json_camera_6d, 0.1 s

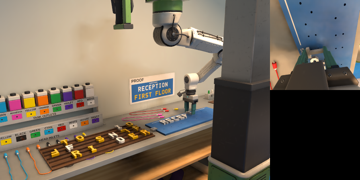R 373 147 1600, 3 97 23, 56 17 -81, 49. Base. Camera 1406, -2 -97 -23
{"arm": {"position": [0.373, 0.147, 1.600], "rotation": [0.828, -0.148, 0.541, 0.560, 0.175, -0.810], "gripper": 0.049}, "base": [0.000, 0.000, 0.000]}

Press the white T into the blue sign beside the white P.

{"arm": {"position": [0.374, 0.153, 1.601], "rotation": [0.828, -0.148, 0.540, 0.560, 0.176, -0.810], "gripper": 0.039}, "base": [0.000, 0.000, 0.000]}
